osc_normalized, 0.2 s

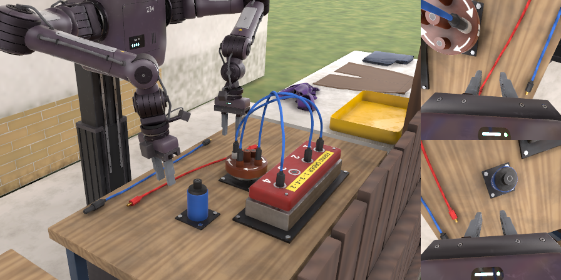R 468 -292 990, 11 9 -99, 97 -23 9, 36. L 411 110 960, 5 -9 -99, -99 -11 -4, 36. Base. Camera 1112 -1008 1534, -52 74 -42, 82 58 1

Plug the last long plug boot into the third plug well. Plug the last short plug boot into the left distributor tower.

[-0.264, -0.100, -0.083, -0.216, 0.052, 0.059, 0.34, -0.192, 0.043, -0.052, 0.190, 0.027, -0.037, 0.34, 0.000, 0.000, 0.000]
